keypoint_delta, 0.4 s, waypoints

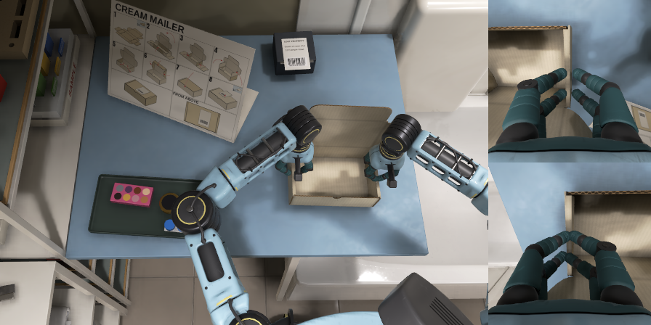R 356 1216 527, 0 100 1, -100 0 1, 0, tips 18 -5 131, 19 6 132, -19 -1 127, -19 -11 132. L 128 1187 532, 0 100 0, -100 0 2, 7, tips 18 11 131, 19 -11 131, -19 -12 131, -19 12 131. Base. Camera 2159, 0 91 41, 100 0 0

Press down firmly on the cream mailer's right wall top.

R500510502501500496501500496t500507498i500490496m500497500r500512495 L500501503501500499501500499t500500500i500500500m500500500r500500500 B500500500
